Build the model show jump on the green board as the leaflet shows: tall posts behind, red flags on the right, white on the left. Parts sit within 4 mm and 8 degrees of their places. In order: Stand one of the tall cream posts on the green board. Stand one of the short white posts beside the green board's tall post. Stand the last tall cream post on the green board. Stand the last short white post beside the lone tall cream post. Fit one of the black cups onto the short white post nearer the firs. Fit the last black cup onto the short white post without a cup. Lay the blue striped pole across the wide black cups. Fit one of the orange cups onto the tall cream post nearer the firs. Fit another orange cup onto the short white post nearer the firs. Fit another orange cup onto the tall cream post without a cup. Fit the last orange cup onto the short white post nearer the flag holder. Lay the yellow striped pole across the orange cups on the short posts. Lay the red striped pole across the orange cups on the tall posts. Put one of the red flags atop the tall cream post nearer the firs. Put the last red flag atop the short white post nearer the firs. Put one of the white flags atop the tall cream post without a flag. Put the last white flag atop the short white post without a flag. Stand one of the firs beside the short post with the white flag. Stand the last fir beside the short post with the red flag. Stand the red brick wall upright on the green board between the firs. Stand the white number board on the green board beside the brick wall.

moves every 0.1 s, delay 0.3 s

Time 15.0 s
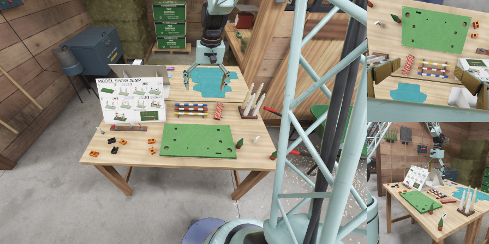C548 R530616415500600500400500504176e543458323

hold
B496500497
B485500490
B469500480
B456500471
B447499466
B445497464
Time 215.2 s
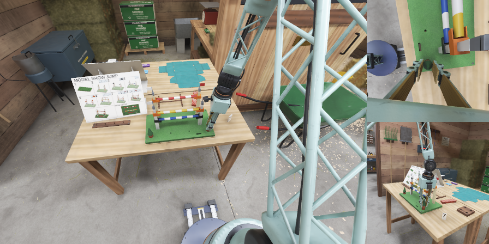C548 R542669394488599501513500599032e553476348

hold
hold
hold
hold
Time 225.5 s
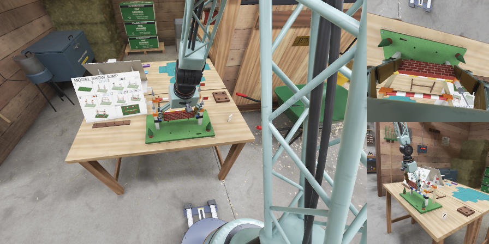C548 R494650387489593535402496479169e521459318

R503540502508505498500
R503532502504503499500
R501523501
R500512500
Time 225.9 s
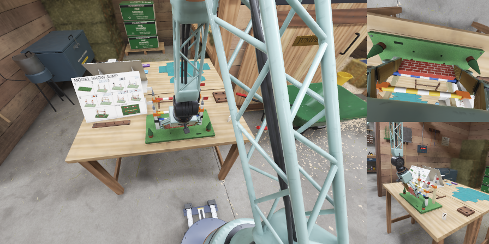C548 R495667388493587549401500486169e507474335

R499505500
hold
hold
hold
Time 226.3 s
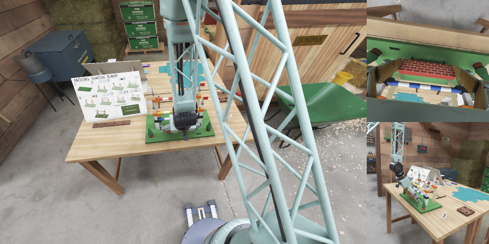C548 R495672388493586550401500486169e504481341

R500501499
R500503499
R500504500
R500505500
R500505500
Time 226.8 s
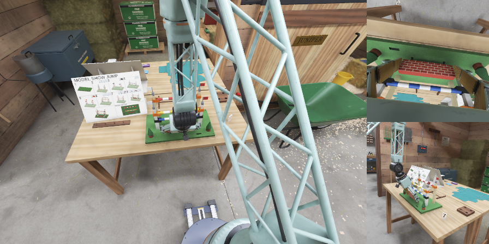C548 R495673388493587550401500486169e504481342

R500506500
R500507500
R500508500
R500507500
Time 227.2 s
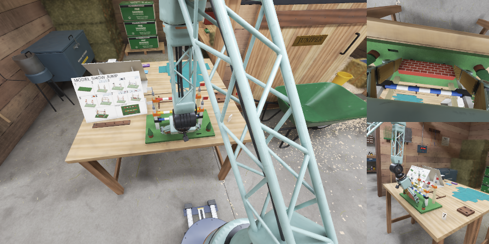C548 R495675388493587549401500486169e503483344

R500505500
hold
hold
R500502500500500500510
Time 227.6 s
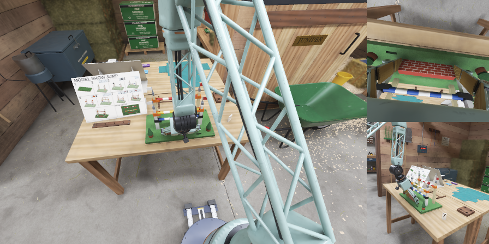C548 R495677388493586550401500486169e502486346

hold
hold
hold
R500499500
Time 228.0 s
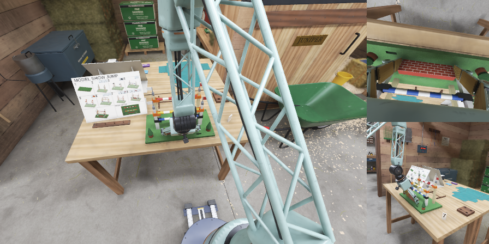C548 R495677388493586550401500486176e501486346

R500492498
R501484496
R501477494
R501474493
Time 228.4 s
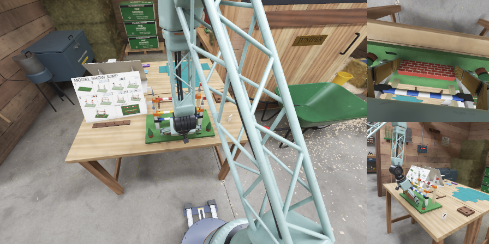C548 R495676387493586550401500486176e502485345

R504468492499501501500
R510461492499502503500
R523458494497505505500
R537461496495508505474
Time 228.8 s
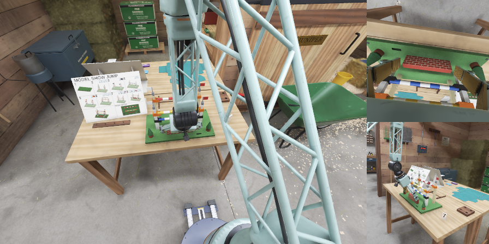C548 R497663384492586550401498487176e507474335

R550470496493511505500
R557480495491514504460
R561489494489518504460
R561495496488521503460
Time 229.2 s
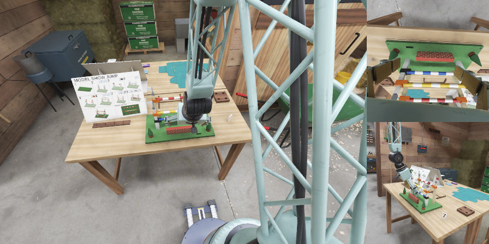C548 R513648382491589544400490500167e526459320

R560500502488522503460
R559505509488522503460
R557509520488522503460
R554512531489521504460
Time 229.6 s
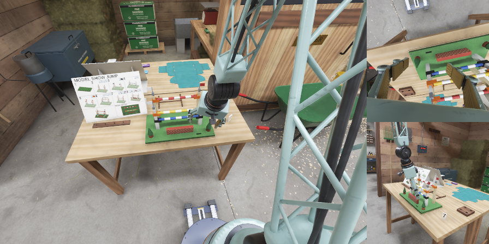C548 R535646381496594532405486527117e544454316

R554516540490520504460
R547515545491517502460
R541516548492513500500
R541518549493510498500
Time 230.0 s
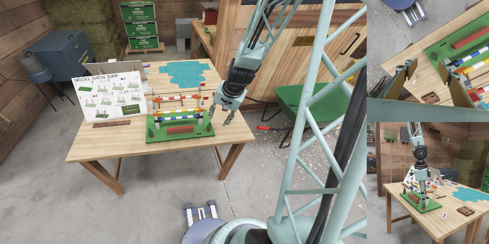C548 R558650395496599515420487558052e557460327

R539520544494507497500
R535520536495504496500
R528519524497503496500
R517516514499502497500
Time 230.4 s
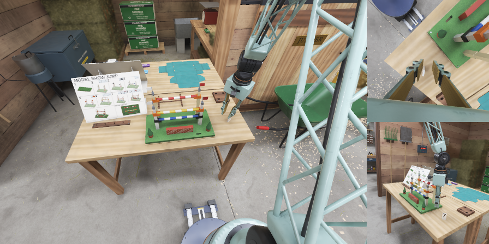C548 R575657414497600503428496569034e568473344

R508509505
R502504502501500498500
hold
hold
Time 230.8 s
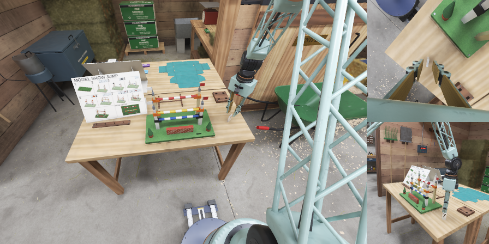C548 R582663419498600499430499571034e572481352

R499508500501501499500
R499515500501502500500
R499520500
R500519500500501500500
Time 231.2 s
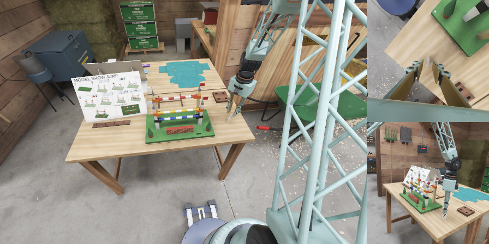C548 R582664419500600500430500571034e571482353

R500516501
R501513501500500500466
R500505500
hold
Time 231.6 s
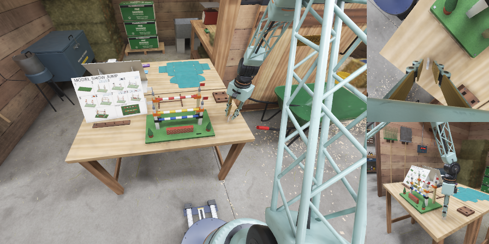C548 R581672419500600500431500573034e572487357

R500500500
hold
hold
R500499500
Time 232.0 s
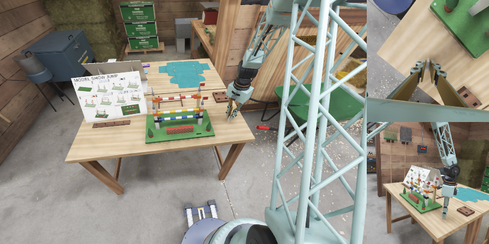C548 R581673419500600500431500572007e572488358

R500493500
R499484499
R496471497500501499500
R492462495500503499500
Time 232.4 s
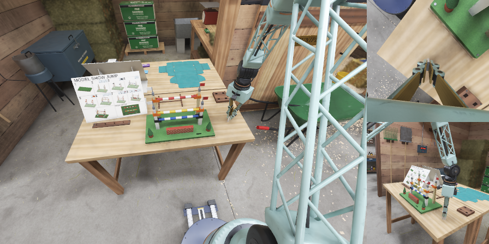C548 R581671419500600500431500572007e572487357

R481456489500507499500
R471455483500510500500
R461460477501512499500
R457467475501513499500
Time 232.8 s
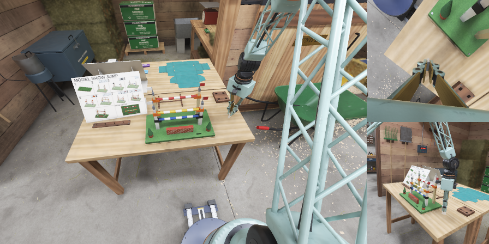C548 R576655416501600502436499577007e568477347

R452475472501514500500
R450482471501515500500
R448491469501515500500
R447500469501515501500
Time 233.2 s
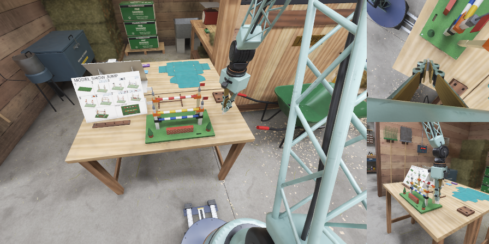C548 R557642405504600506453497588007e556463332

R449511470501514501500
R452523472501513502500
R460536477501512502500
R471544483501510502500
